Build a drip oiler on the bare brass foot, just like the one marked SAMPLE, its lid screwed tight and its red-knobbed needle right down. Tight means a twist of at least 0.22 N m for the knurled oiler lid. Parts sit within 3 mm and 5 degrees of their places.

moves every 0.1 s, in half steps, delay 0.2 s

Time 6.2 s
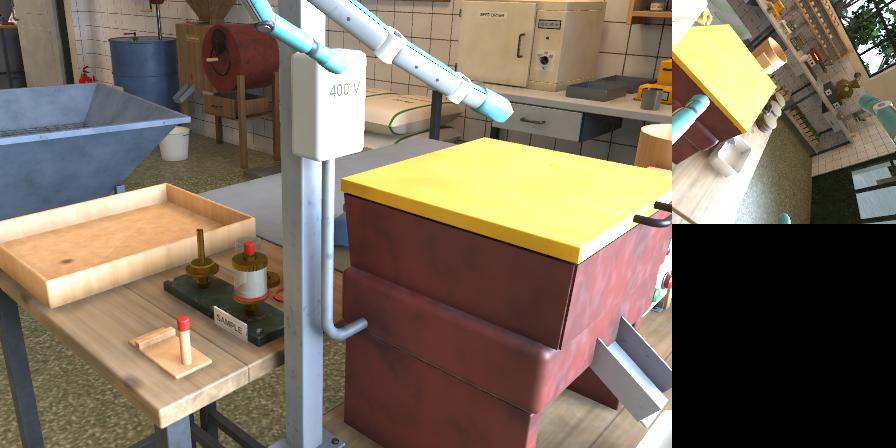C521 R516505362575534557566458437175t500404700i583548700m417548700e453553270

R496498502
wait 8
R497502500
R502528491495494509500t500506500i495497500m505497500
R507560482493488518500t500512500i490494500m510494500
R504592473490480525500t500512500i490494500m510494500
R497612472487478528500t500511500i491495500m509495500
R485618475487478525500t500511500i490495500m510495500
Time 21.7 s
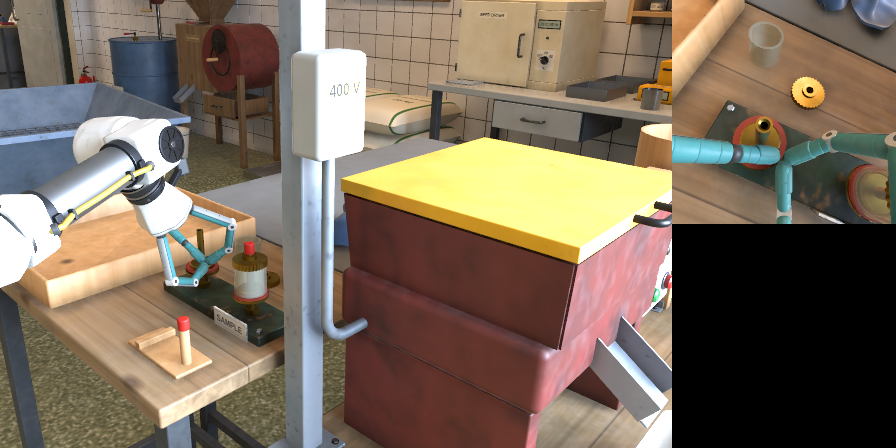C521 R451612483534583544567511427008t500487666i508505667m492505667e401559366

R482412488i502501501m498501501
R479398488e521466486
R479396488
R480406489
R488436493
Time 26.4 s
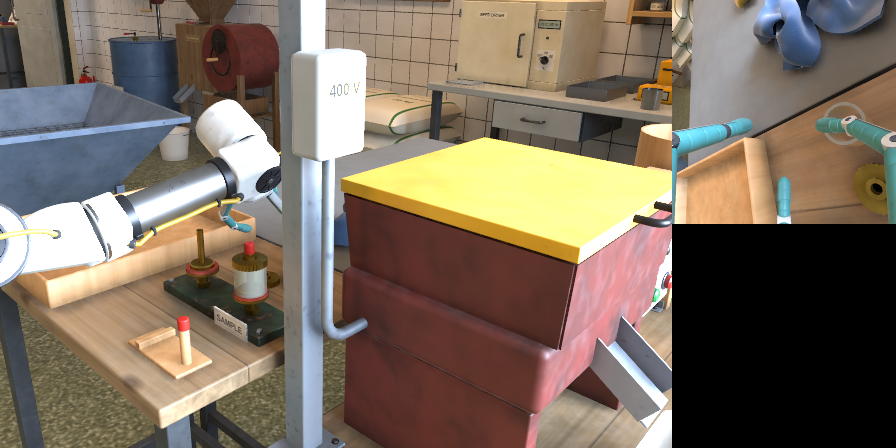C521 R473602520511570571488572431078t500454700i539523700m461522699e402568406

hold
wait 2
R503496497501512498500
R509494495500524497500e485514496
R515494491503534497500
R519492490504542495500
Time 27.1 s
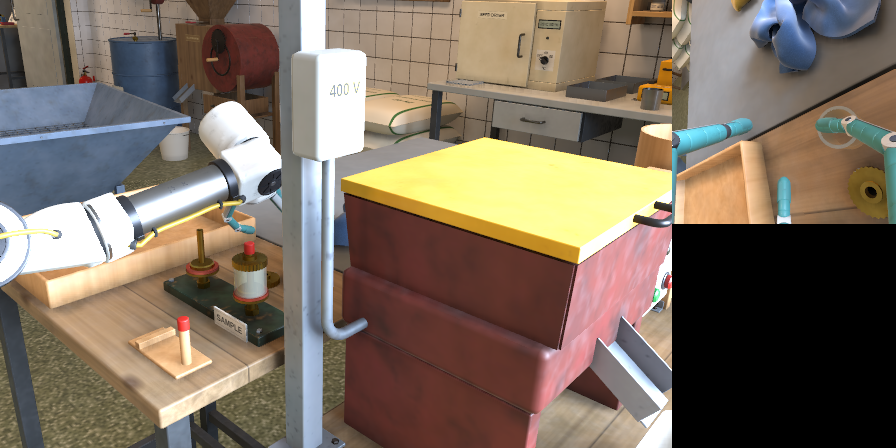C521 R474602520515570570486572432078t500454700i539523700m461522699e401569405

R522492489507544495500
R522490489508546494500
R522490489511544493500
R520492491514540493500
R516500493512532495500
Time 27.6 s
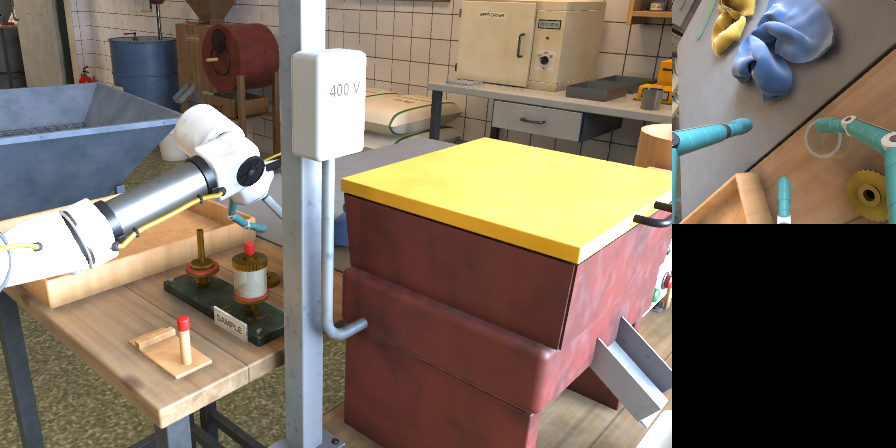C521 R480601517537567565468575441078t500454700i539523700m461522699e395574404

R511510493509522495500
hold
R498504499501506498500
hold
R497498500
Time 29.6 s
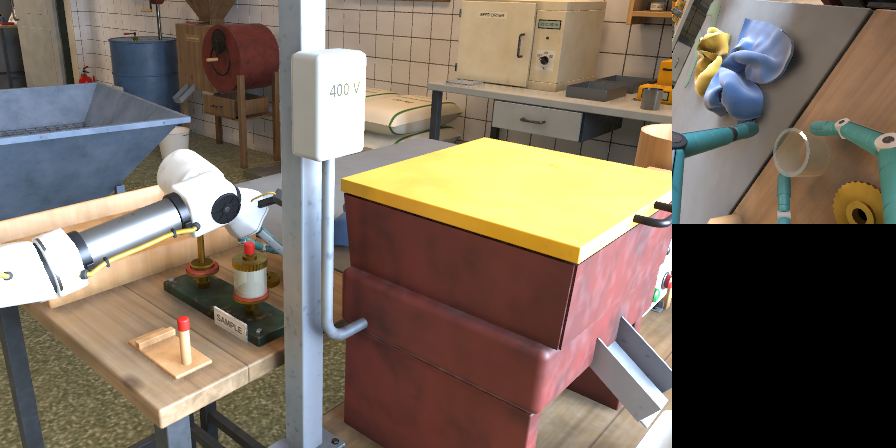C521 R485613515551561560461579454058t500465699i531518700m469518699e387580405

Rt500509499i491494498m509495499
Rt500514497i482490496m517490496
Rt500516496i478488494m522488494
Rt500495502i500503501m501502501
Ri500506501m501505501
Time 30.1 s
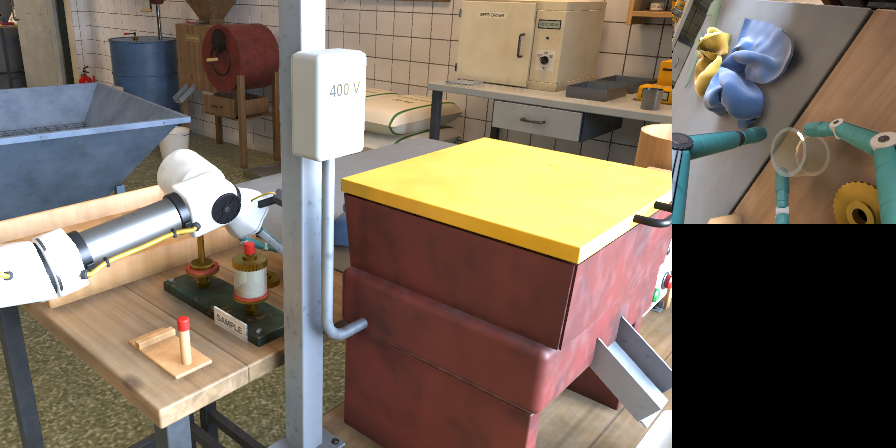C521 R485613515551561560461579454043t500478696i528511699m471512699e387580405

Ri500508502m501506501
Rt500497500i498503500m502503499
hold
Rm503501499
Ri497500499m503500500
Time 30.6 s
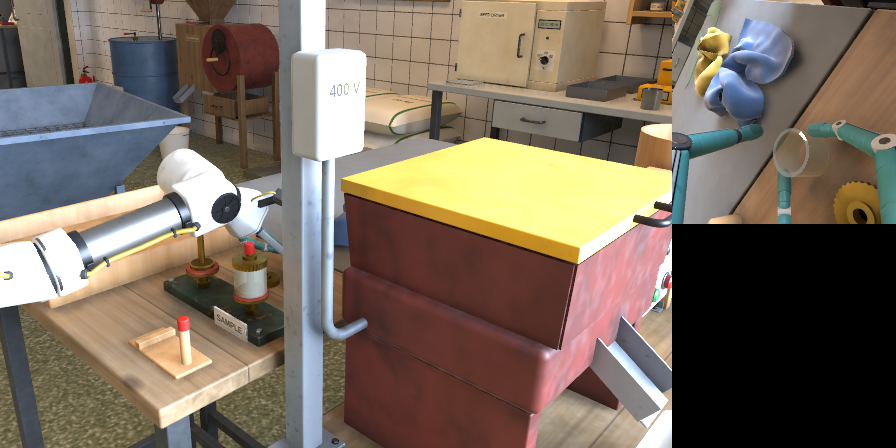C521 R485613515551561560461579454056t500467699i530518700m470518700e387580405

Rm504499500
R496488499
R496470499
R486448491i496499499m504498499
R468430479
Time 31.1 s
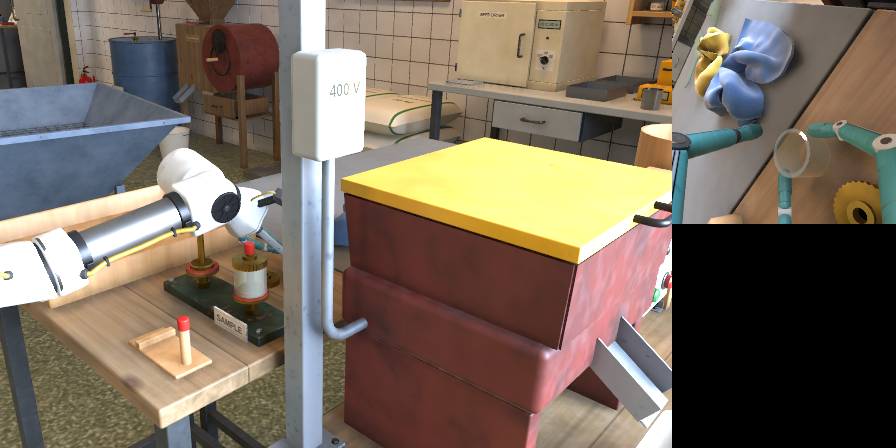C521 R485612515551561560460579454056t500467699i530519700m470518700e387580405

R445424466i496498499
R430418456i496497500m505498499
R422416450e474510450
R418416446i495497500m505498499
R415416446
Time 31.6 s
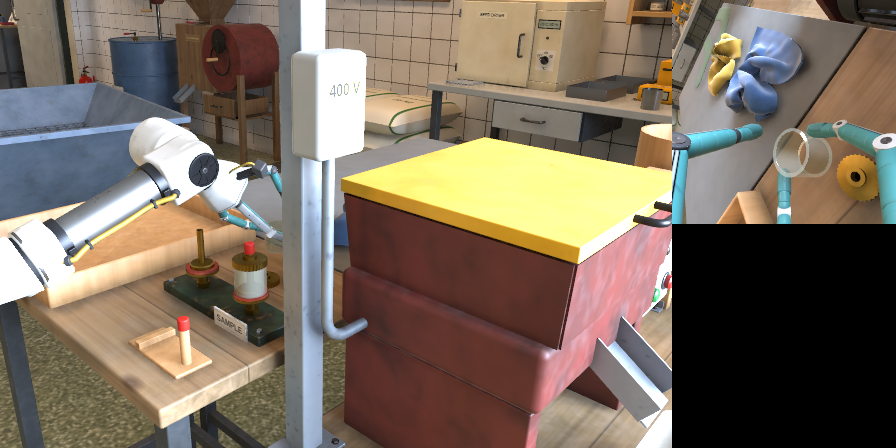C521 R474597508552561560461579454055t500467699i530517700m471517700e384581396

R413420445m505498499
R412428441i494499499
R411444438m506498499
R417464440e463506444
R430486450
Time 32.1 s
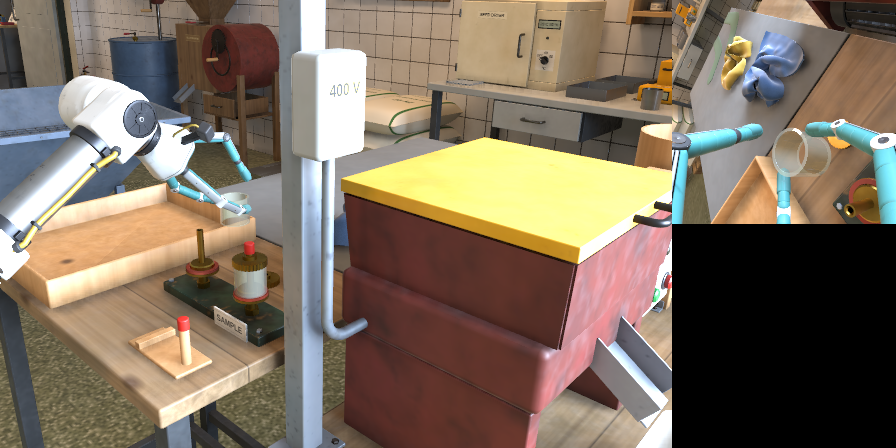C521 R457581495552561560461580454054t500467699i529516700m470517699e378582385

R449498464i494498498
R471502482m507498499
R488500493i494499498
hold
Ri493499499
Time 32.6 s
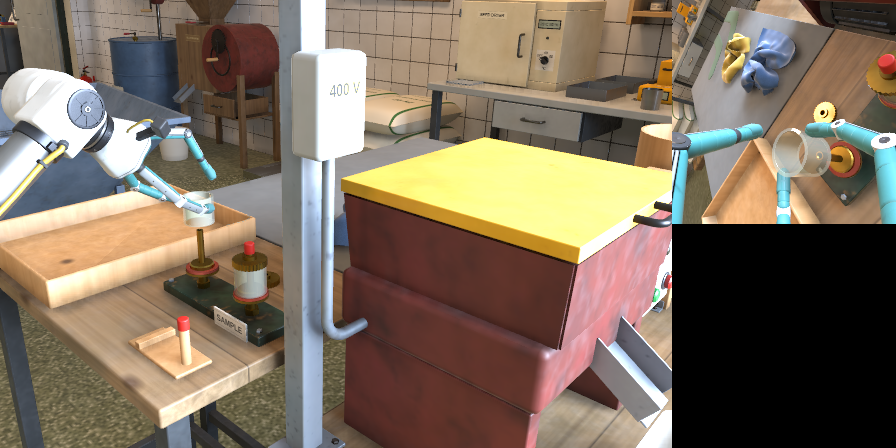C521 R447580488552561560461579454054t500467699i529516699m471516699e372583378

hold
R497502500
R497530500
R497560497i492499499m507499499
R497578497m508499499
R497578497
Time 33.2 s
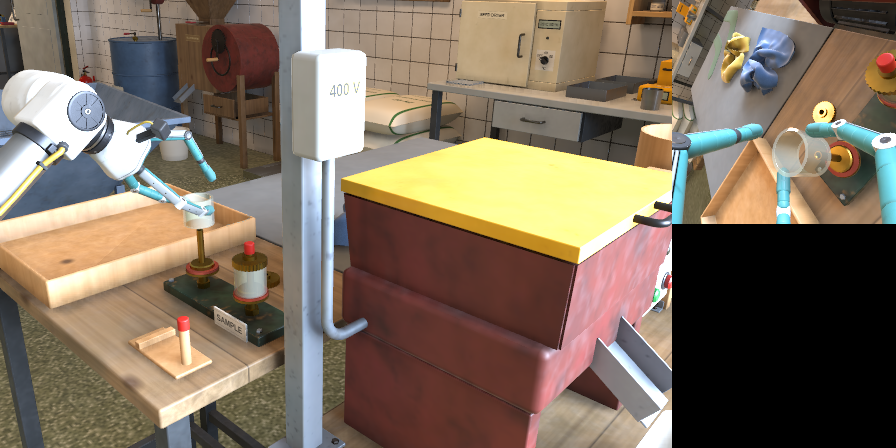C521 R447583488551561560461579454054t500467699i529517699m471516699e370584376

R497562500i492498499
R497546500
R497530500
R496524499
R496514499m509498499
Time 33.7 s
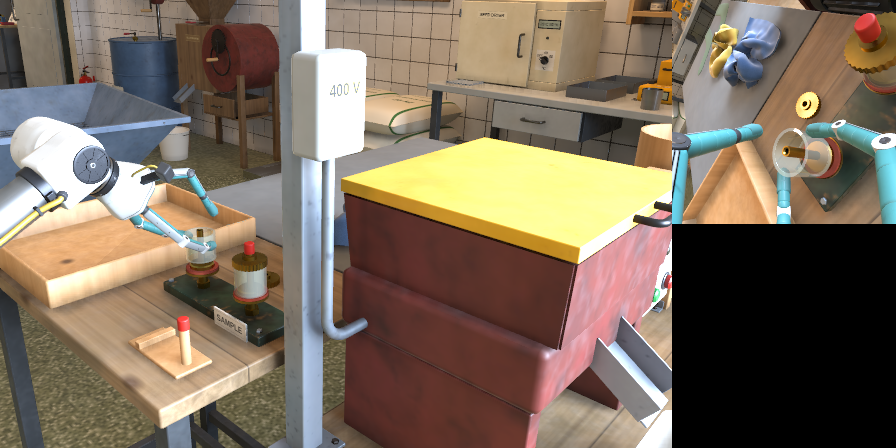C521 R447597488552561560461579454054t500467699i529517699m471517700e364585373

hold
R497500500i491498499
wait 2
Rt500494500i497502499m504503498
Rt500490500i502506500m498506499
Rt500491500i504507500m497507499
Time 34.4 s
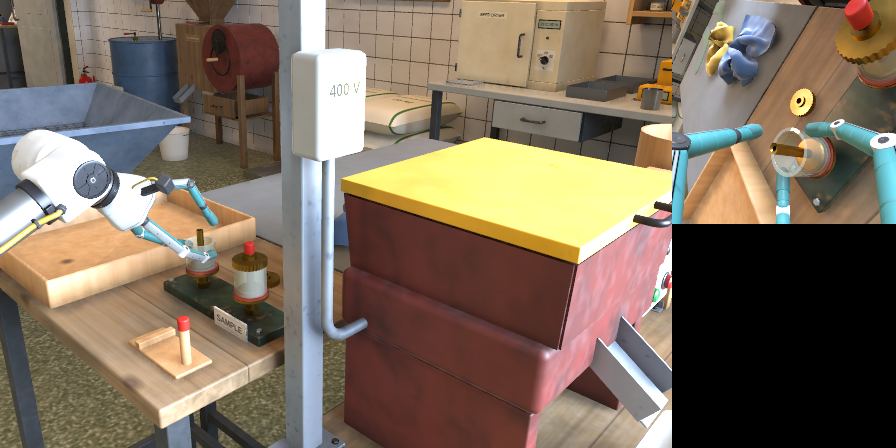C521 R447600488552561560461579454053t500467699i529516700m471516700e363585373

R497494500i505506500m496506500
R497464500i505503500m495502500
R499432504497498497500i505500500m495500501
R509408518484490497500
R519406531470480499500t500503500i498497500m501497500
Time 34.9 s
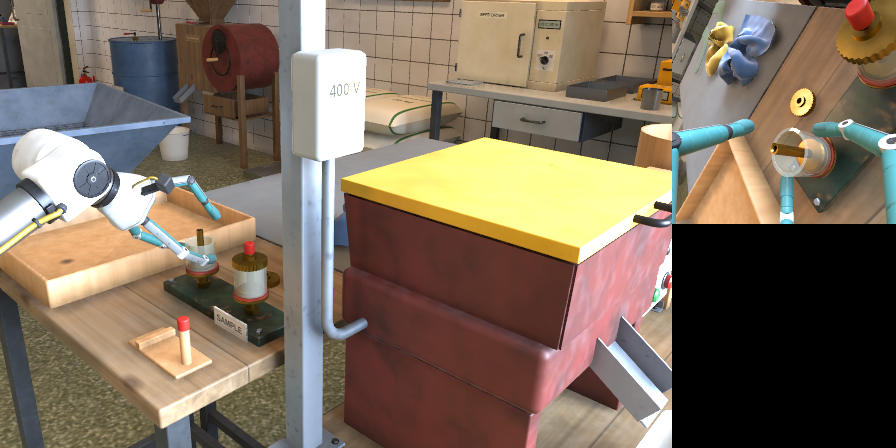C521 R447597488552561560461579454071t500457699i535523699m466523699e365585374

R531428541454470499500t500502500i497498500
R537462546444460498500t500508499i490494498m510494498e656430578
R541490544440452498500t500501500i499499500m501500500e636424580
R541508541440446500500t500507499i492495499m508496499e616424579
R542520537442442502500t500499501i503502501m497501501e600424577
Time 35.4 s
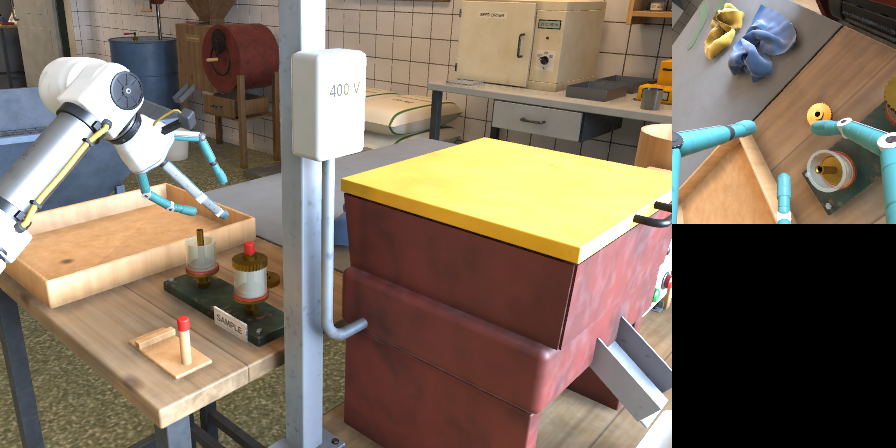C521 R452584495542575551474564428059t500462699i530518698m469518698e394574388

R542530534443438503500e595414570
R544536528445432504500e588408567
R546540522448428507500t500499500i502501500
R547544515451424509500m499501500
R547550512454420512500
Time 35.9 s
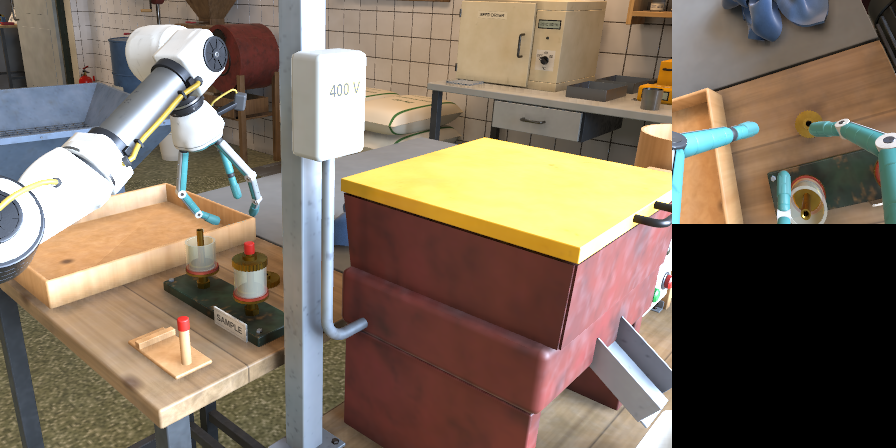C521 R460592501522593529513526404063t500462700i533519699m467519699e414556405

R544560503457418514500
R541566494462420515500
R528564492474438513500
R516554493485460509500
R505534494493480502500
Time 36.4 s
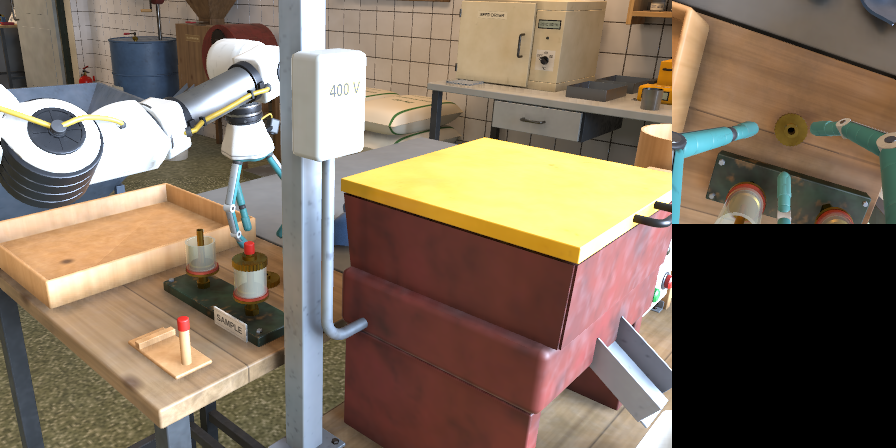C521 R469605501503600504564501423064t500462700i533520699m467519699e421542423

R500516497
hold
hold
hold
hold
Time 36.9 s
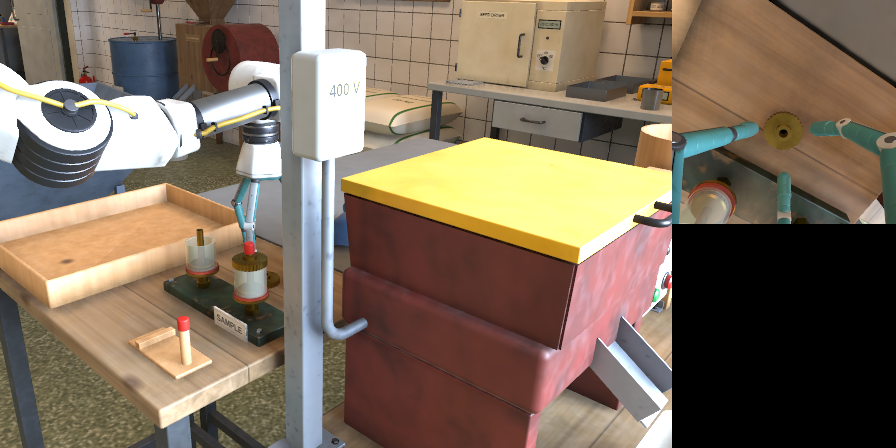C521 R471611500500600500573500432064t500462700i533520699m467519699e420542425

R496524499
R496550499e486520511
R494562498
R496552499t500503500i498498500m502499500
R497532500t500509500i493496500m507496500
Rt500511500i490494500m510494500
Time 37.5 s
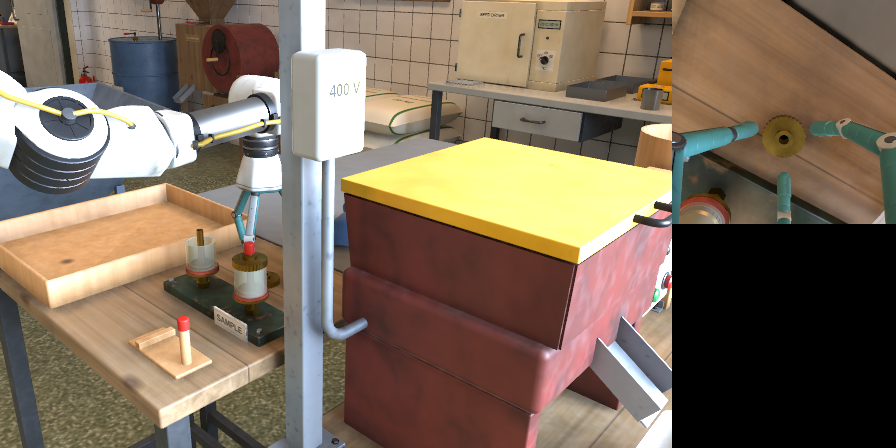C521 R471619500500600500573500432064t500462700i533520699m467519699e418545426

Rt500504499i495497499m505497499
Rt500509497i488493497m511493497
Rt500517495i479487493m520488493
Rt500521494i475485491m524487492
Ri475485492
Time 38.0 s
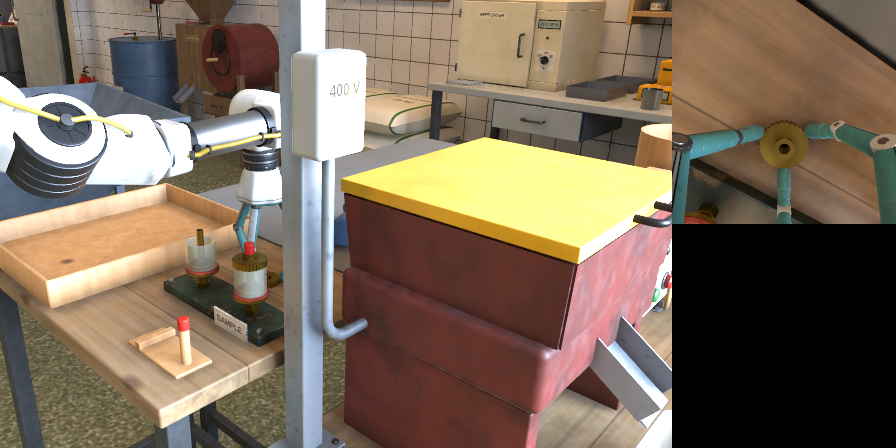C521 R471623500500600500573500432048t500470699i527516699m474515699e418545427

Rt500519495m523487493
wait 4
R497496497
hold
hold
R496496499
hold
hold
R493478499502490501500
R493460499502476501500
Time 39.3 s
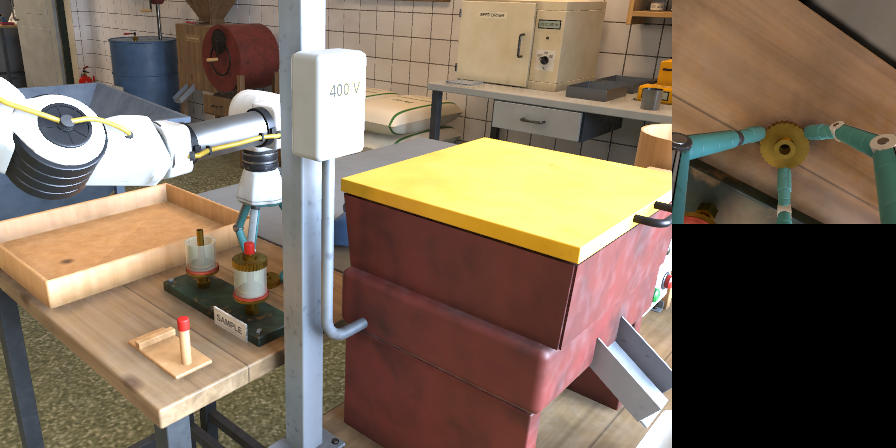C521 R471623500500600500573500432046t500471698i526515699m475515698e418545426

R493450499500444500500
R490452500500412500500
R487456500500388500500
R486458499499378502500e513480490
R481458498499374502500e512482489
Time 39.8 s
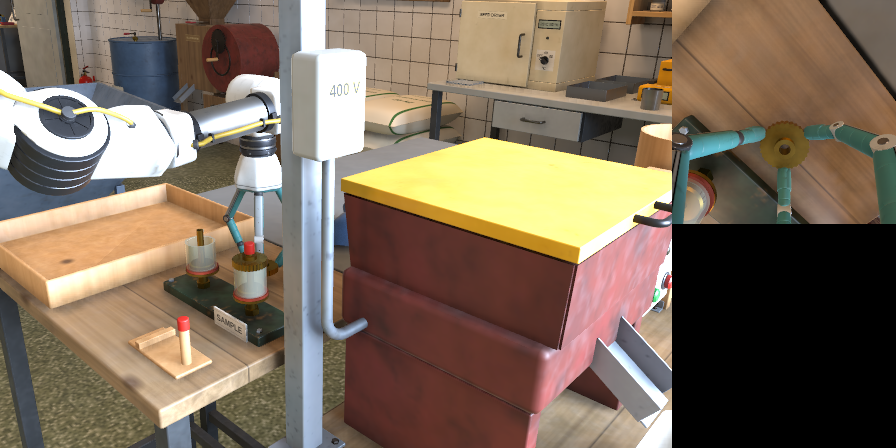C521 R469615500500600500596500471046t500471698i526516699m475515699e420542423

R478464495499376502500e511484486
R477472494500394500500e510488482
R477480494500416500500
R482486493500448500500
Rt500518496i476484492
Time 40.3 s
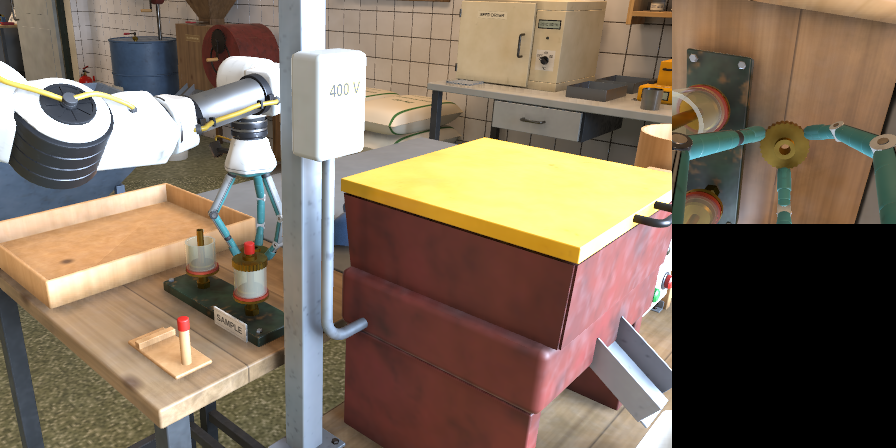C521 R466608499501600500586499551046t500471698i526516699m475515699e423540419

hold
R497496500
R497496500
hold
R495478496
R495446488499500502500
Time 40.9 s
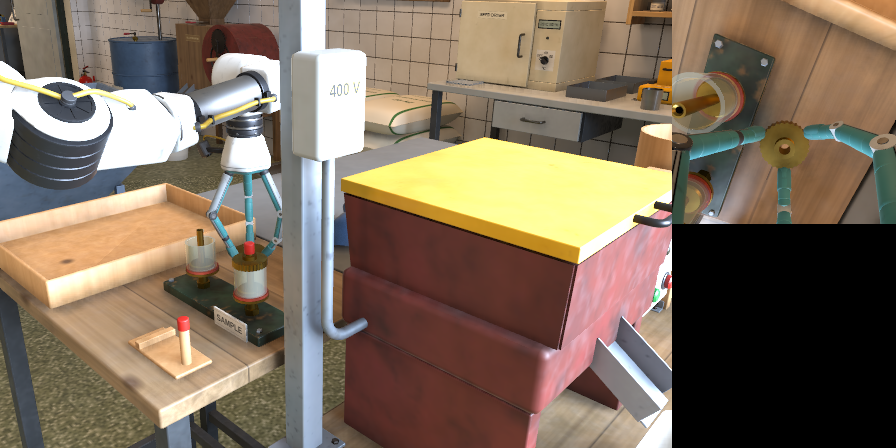C521 R465608499500600500580500560046t500471698i526515699m475515698e423539418

R482414475e521464468
R462396464e527452447
R437404454e527452429
R412426449e522456420
R407460455e511474429
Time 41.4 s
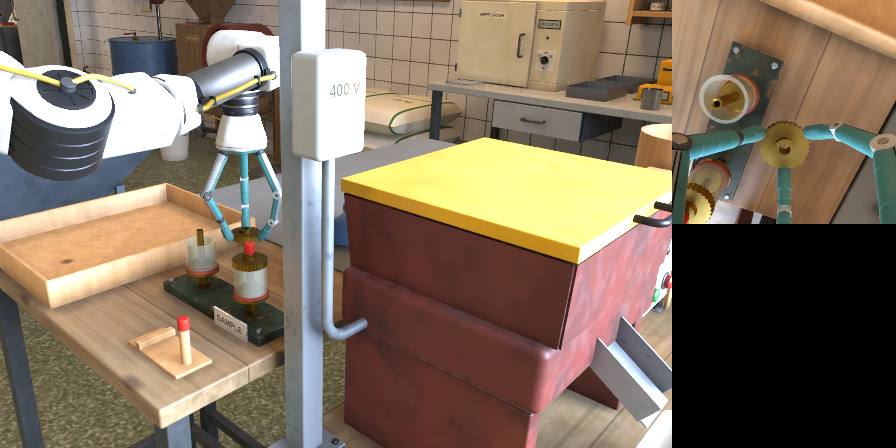C521 R461595494500600500580500560046t500471698i526515699m475515698e427533410

R423496468
R448516481500506503500
R472522493500516503500
R488518498499538502500
R494514501500566500500i476484492m523486493
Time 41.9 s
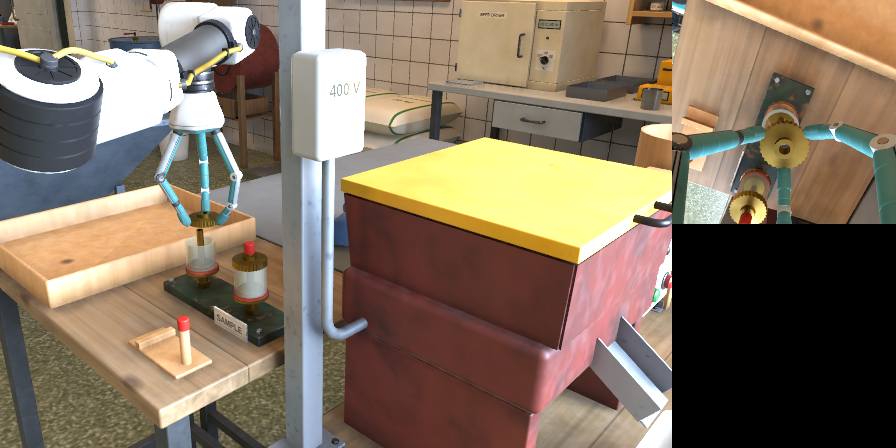C521 R447590487500600500581500559046t500471698i526515699m475515698e428531400

R497514500500590500500
R497516500500602500500
R497514500500594500500
R496512499500574500500
R497506500500550497500
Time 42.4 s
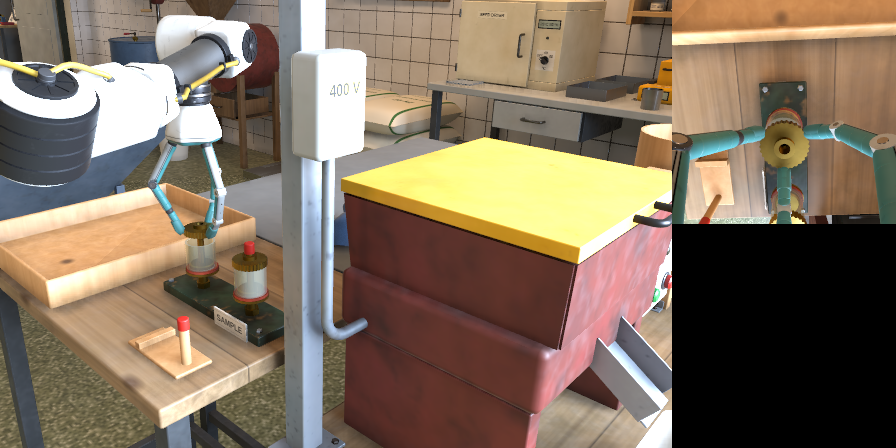C521 R446594487499600500600501508046t500470698i527515699m475515699e427534400

R497502500
hold
R497500500500502500500
hold
Ri475486492m522486492
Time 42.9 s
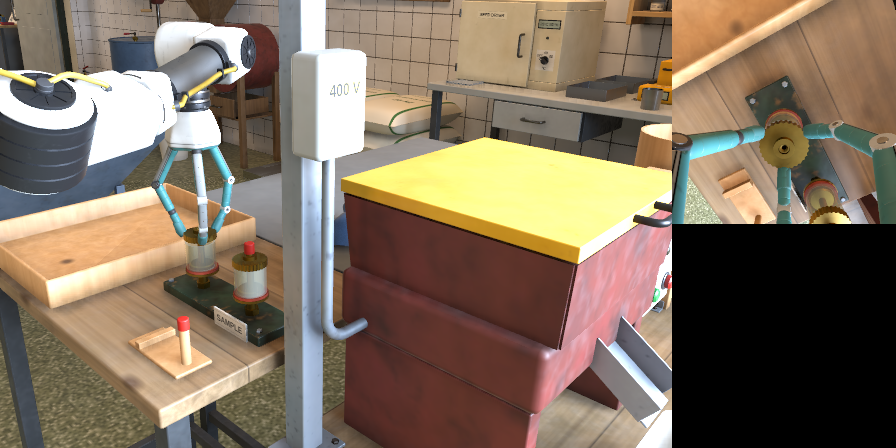C521 R446596487500600500598500480046t500470699i527514699m475514699e426535401

R497500500500508500500e497508500
R497500500500542500500e493516502
R497500500500584500500
R497500500500612500500
R497500500500626500500
R497500500500630500500
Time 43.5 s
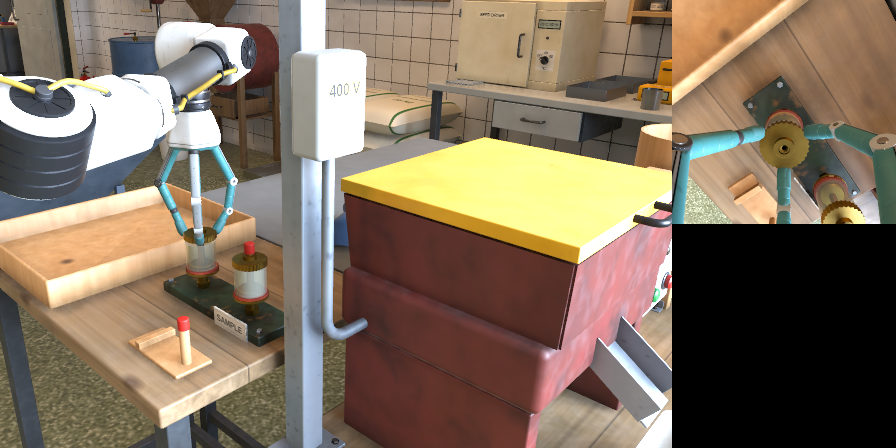C521 R446596487500600500588500453046t500470699i526515699m475514699e425538401

R497500500498630499500e494510501
R497500500498630499500
R497500500498630499500e497506500
R498500499501630498500e501500496
R498500499500630497500
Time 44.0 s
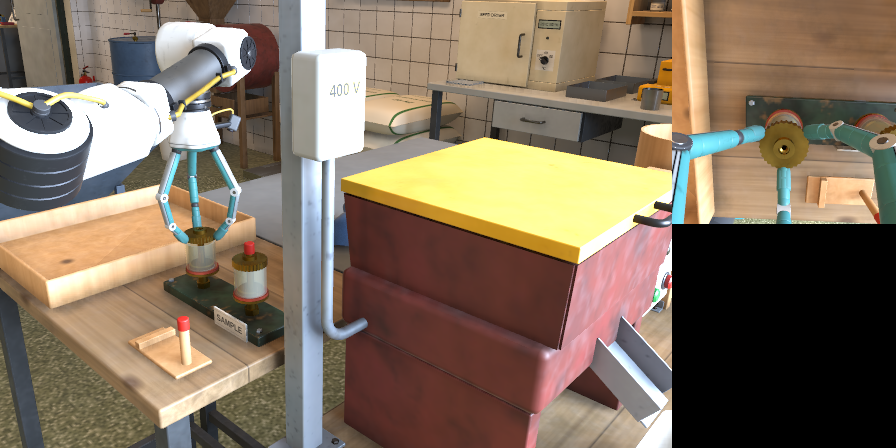C521 R446596487499600500513500401046t500470699i526515699m475514699e424540402

R498500499498630499500
R498500499500630500500e501498498
R498500499500630500500i477484492
R498500499500630500500e501496496
R498500499498630499500e501498498
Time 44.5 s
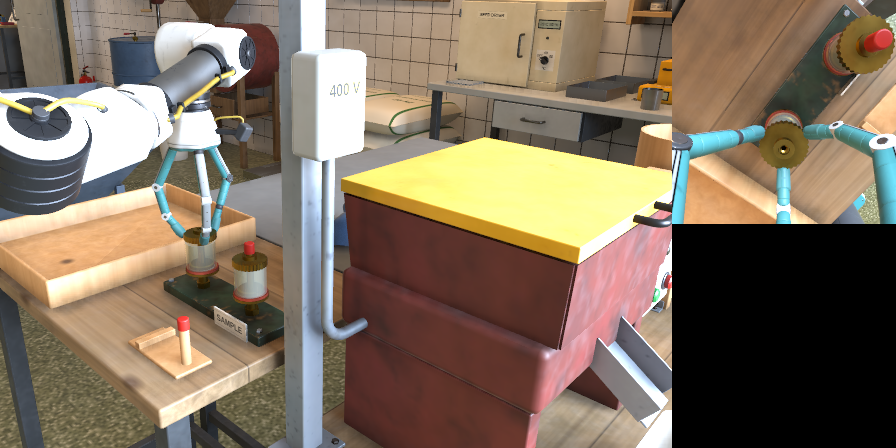C521 R446596487500600500427500432046t500470699i526515699m475514698e424541402

R498500499498630499500
R498500499498630499500e501498496
R497500497500630500500
R497500497500630500500e500502497
R497500497500630500500e501498496
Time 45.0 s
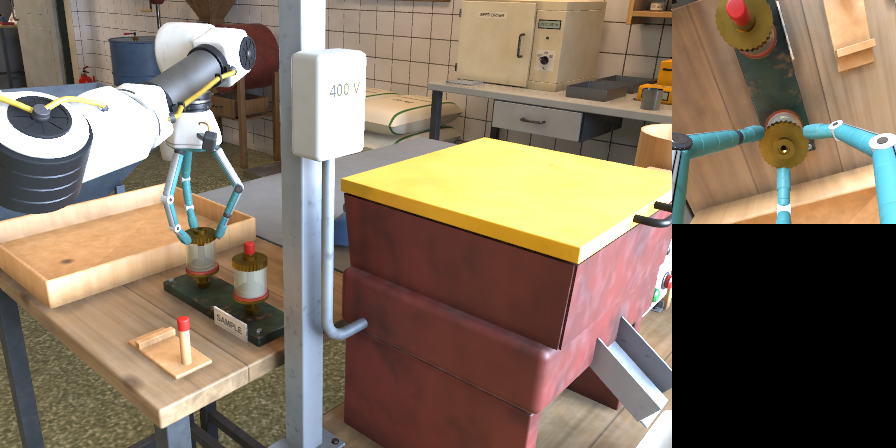C521 R446596487500600500402500521046t500470699i526514699m475514698e424541402

R497500497498630499500
R497500497498630499500
R497500497500630500500
R496500499500624500500m522485492
R496500499500588500500
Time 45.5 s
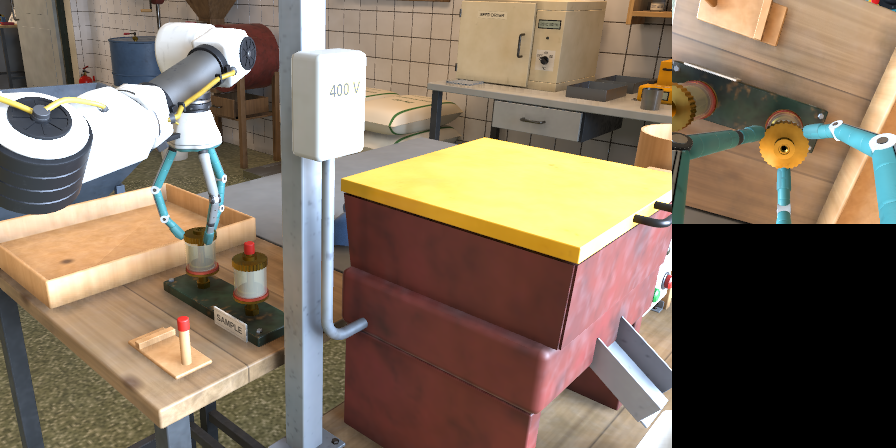C521 R446596487500600500461500592046t500470699i526514699m475515698e423542402

hold
hold
hold
hold
Ri475485492
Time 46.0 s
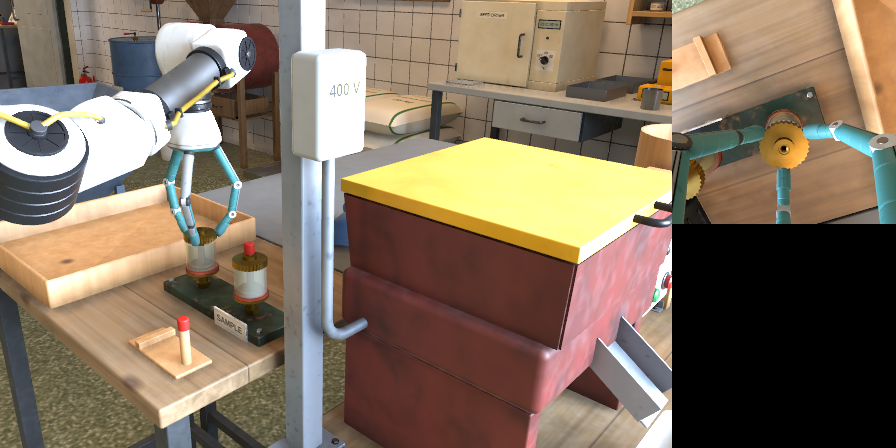C521 R446596487500600500508500600046t500470699i526514699m475514698e422544403

R496500499t500509498i487492497m511492497
Rt500501500i500499500m500500501
R496500499500474500500t500499500i501500500m500501500
R496500499500432500500t500498500i502500500m499501500
R497498500500392500500t500498500i502500500m499501499
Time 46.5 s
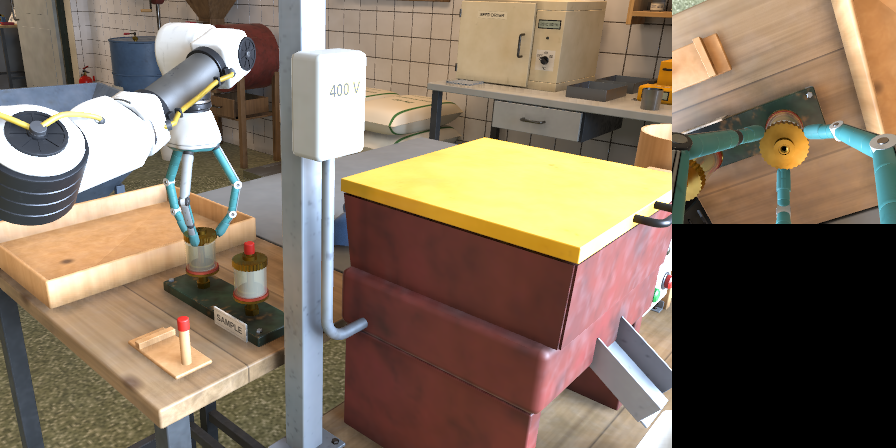C521 R446596487500600500505500600050t500469699i528516699m473515699e422544403

R497496500500372500500t500497500i502501500m499501500
R497496500500364500500t500497500i503502500m498502500
R497496500500362500500
R498498499500360500500t500498500m497501500
R497498500500360500500m498501500
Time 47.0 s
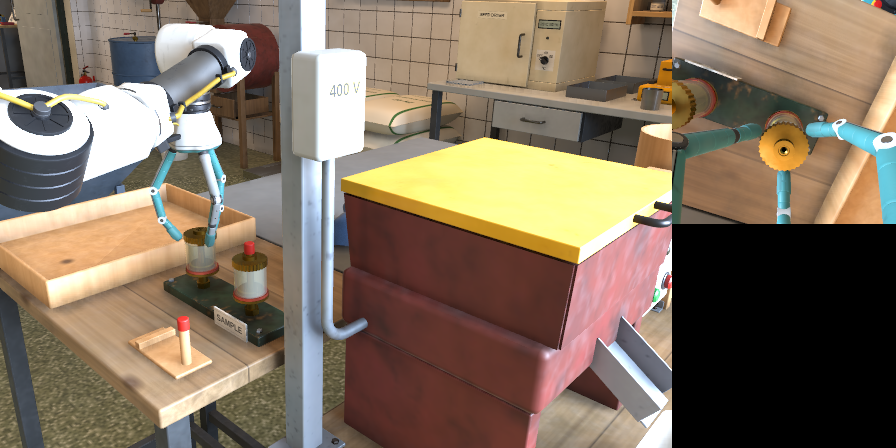C521 R446597487500600500426500567057t500465699i531517699m470517699e424539401

R496498499500362500500t500498501
R497496500500362500500i501501501m499501501
R498496499500362500500
R497496500500360500500
R497498500500360500500
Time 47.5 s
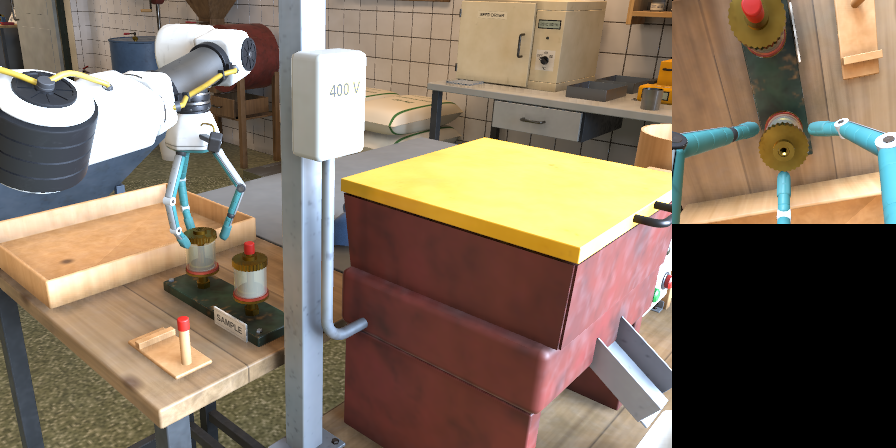C521 R446597487500600500404500471062t500463700i533519700m467519700e427534400

R496498499499360502500
R498496499500362500500
R498498499500362500500
R497496500502362501500
R497498500500360500500
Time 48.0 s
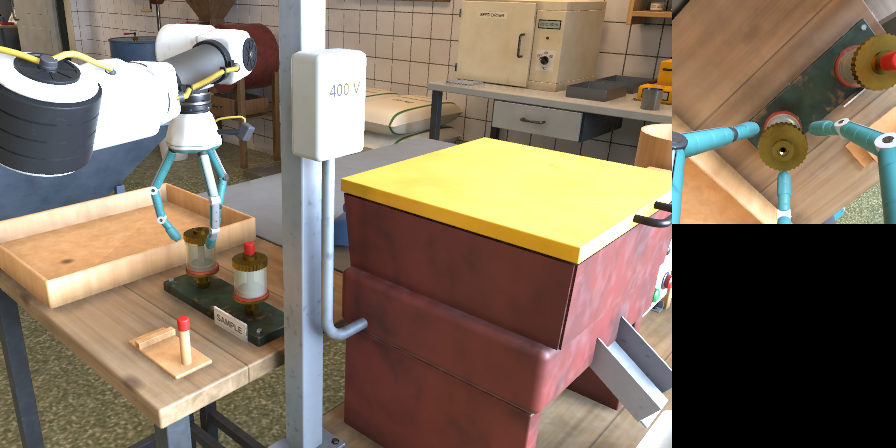C521 R446597487500600500475500403062t500463700i533519700m467519700e428530399

R497496500499360502500
R497498500500360500500
R497498500500362500500e503492497
R496498499500362500500
R496496499500362500500
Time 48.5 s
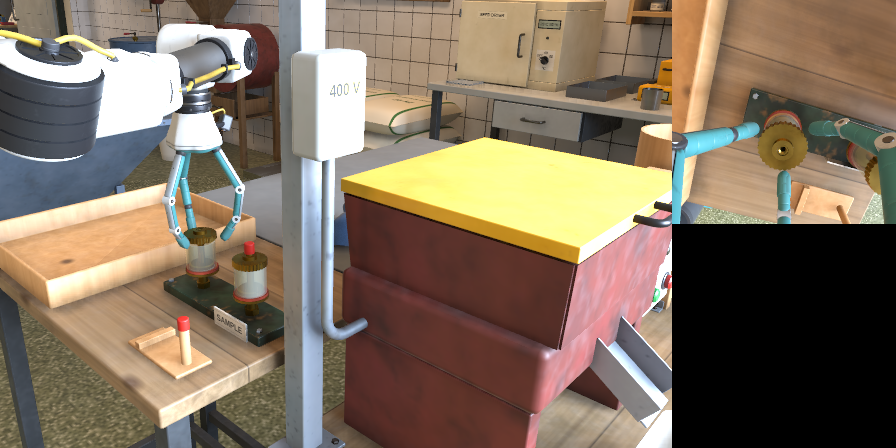C521 R446597487500600500570500428062t500463700i533519700m467519700e429526399

R497496497499360502500
R498498499499360502500
R497496500500360500500
R497496500502362501500
R497496500500362500500
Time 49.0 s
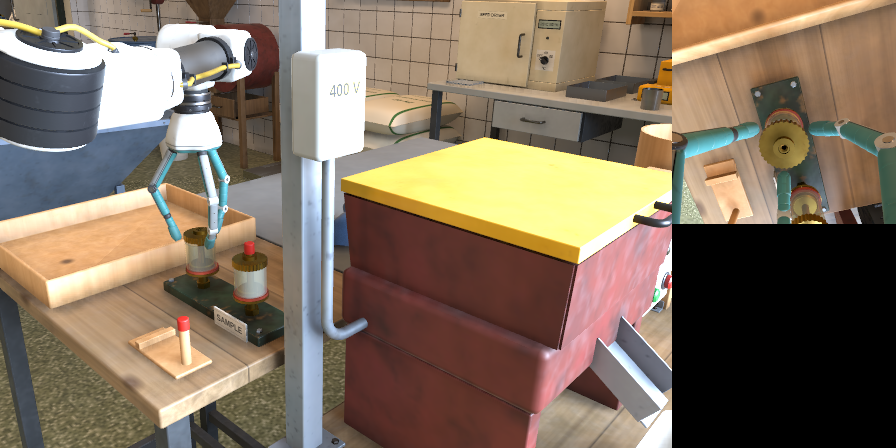C521 R446597487500600500597500523062t500463700i533519700m467519700e430524399

R498498499500386500500t500506500i495497500m505497500
R497498500500428500500t500511500i490495500m510494500
R497498500500492500500t500505499i493496499m507496499
R497498500500558500500t500511497i485491496m514492496
R497498500500606500500t500518494i476485491m522487492
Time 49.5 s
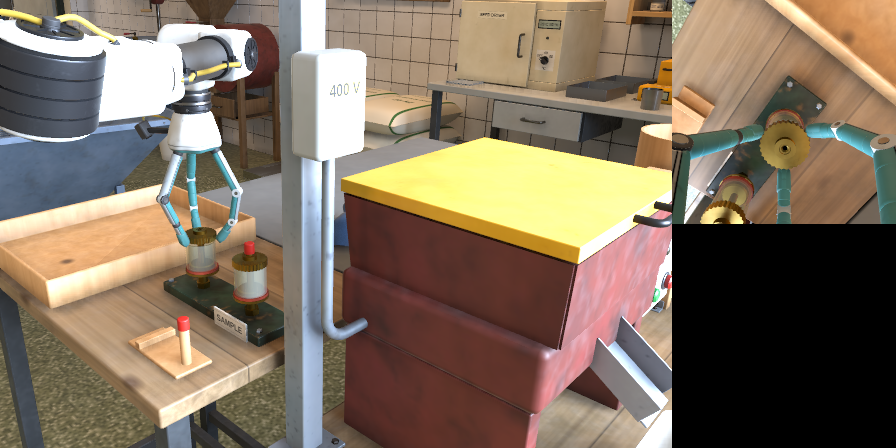C521 R446597487500600500561500579050t500469700i528517700m474515700e431522399

R496498499500630500500t500520494i473485491m523486492
R497496500500638500500
R497496500500640500500
R497496500498640499500
R497496500498642499500i475485491
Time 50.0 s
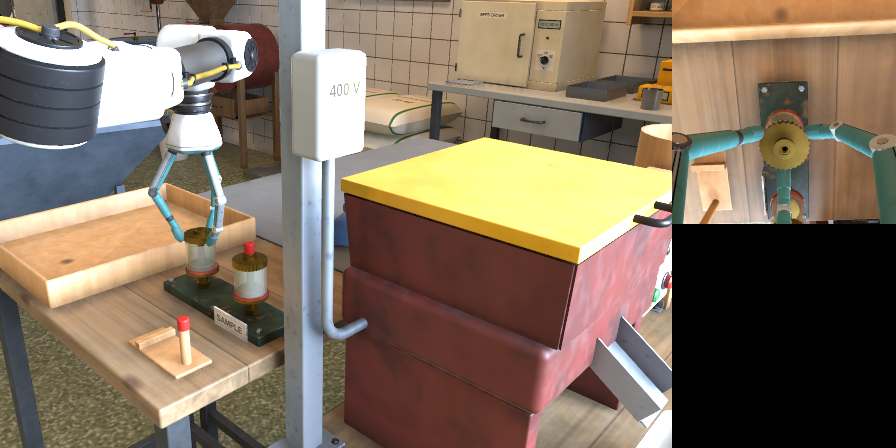C521 R446597487499600500600500503047t500470698i527515699m475514699e430524399

R497496500500642500500
R498496499501642498500e493522499
R498496499501640498500
R500496500498640499500
R500496500498642499500i477485492m523488492
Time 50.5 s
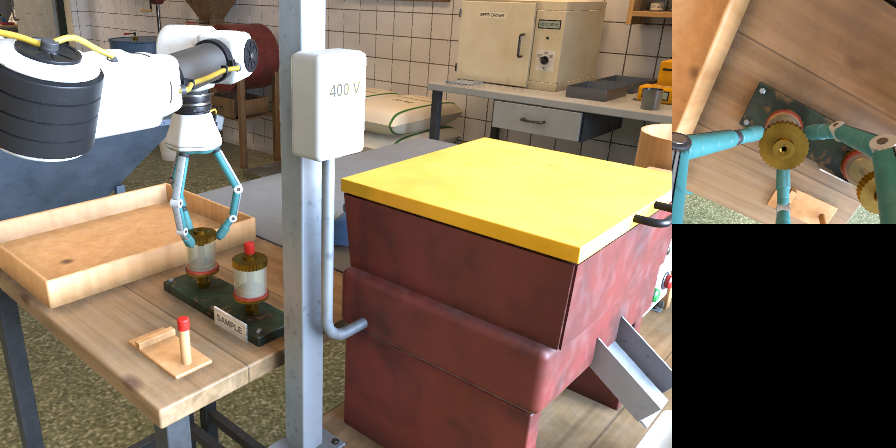C521 R446597487500600500553501415047t500470698i526515699m475513699e429528399

R500496500498642499500
R500496500500642497500
R500496497501640498500
R500496497501640498500
R500496497500642500500
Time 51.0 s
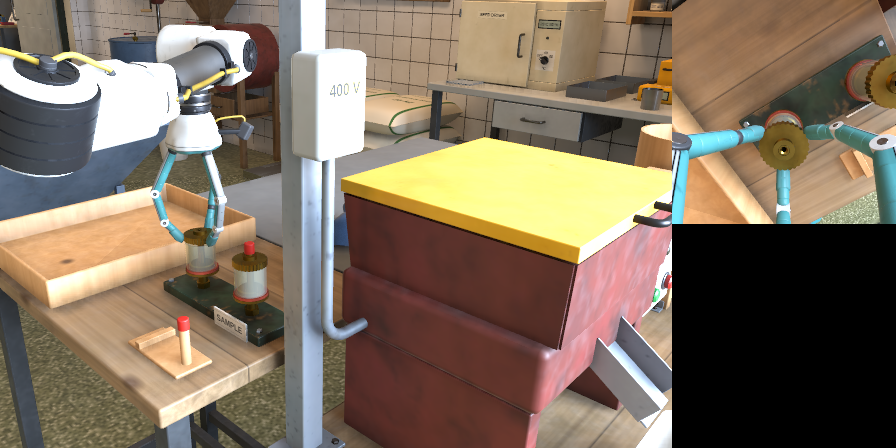C521 R446597487500600500454500411047t500470698i526516699m474514699e428531400

R500496497498642499500
R500496497498642499500i478483492m525488492
R500496497498642499500
R498496496498642499500
R498496496498640499500
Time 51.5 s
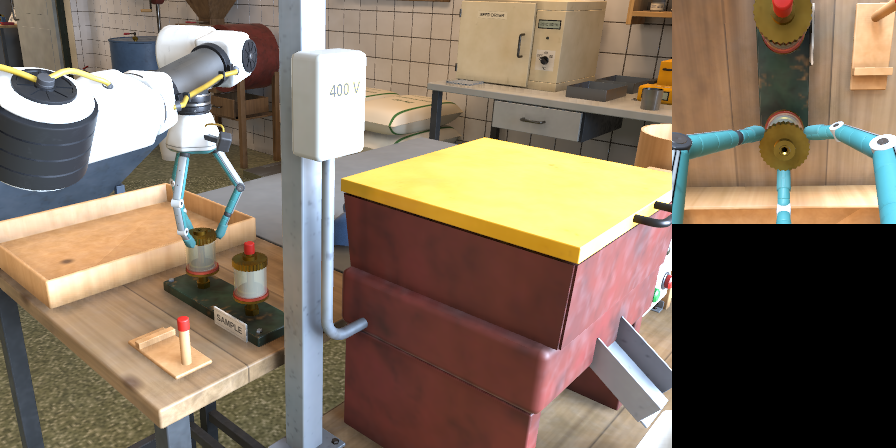C521 R446597487500600501400500495047t500471698i526516699m475515699e426535400

R498496496498640499500t500518496i477483492m524486492
R498496496500640500500e486528507
R497496497500642500500
R497496497498642499500
R497496497498642499500
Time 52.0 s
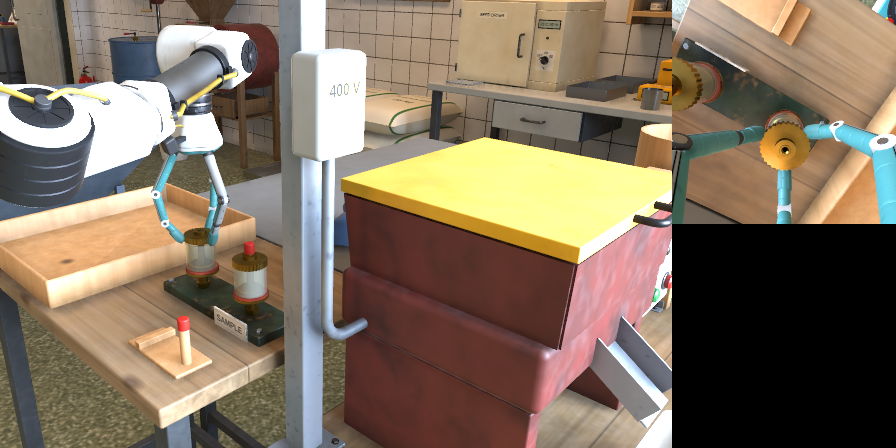C521 R446597487499600501444499583047t500471698i527516699m475515699e424540401

R496496499498616499500
R496496499500572500500t500517496i475483491m522485492
hold
hold
hold
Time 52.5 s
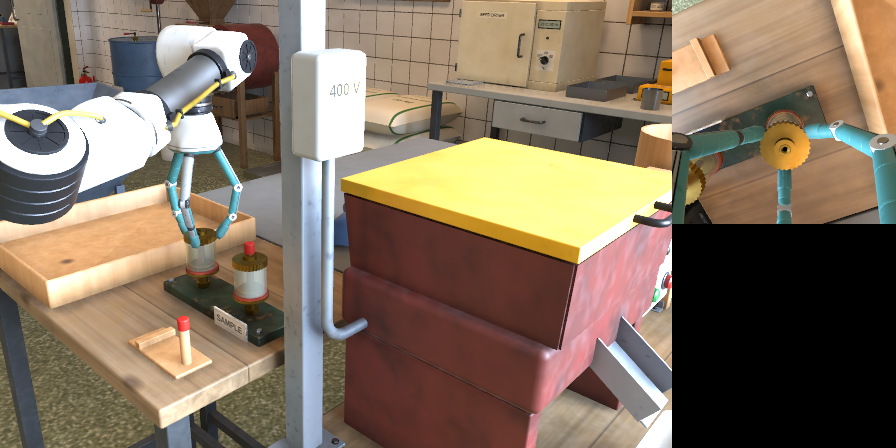C521 R446597487499600500514500599047t500471698i527515699m475515699e422544403

hold
Rt500513497i481488494m517489495
R496496499498492499500t500505499i493496499m506496499
R496496499498454499500t500499500i501500500m499500500
R496496499500410500500t500499500i501500500m499501500
R497496497500378500500t500498500i502500500m499501500
R497496500500366500500t500498500i502501500m499501500
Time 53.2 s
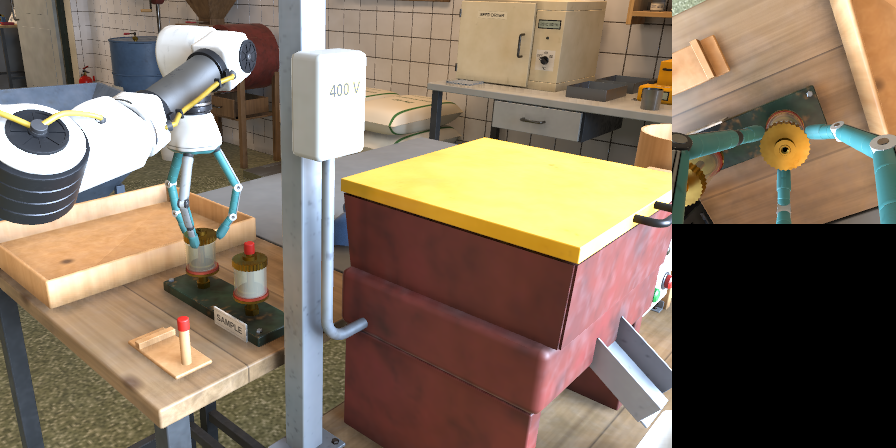C521 R446597487500600500500500600050t500469699i528517699m473515699e422543402

R497498500500362500500t500496500i504501500m498502500
R497496500500360500500t500497500i503501500m499502499
R497498500499360502500m497502500
R497496500500358500500t500498500
R497498500500360500500t500498501
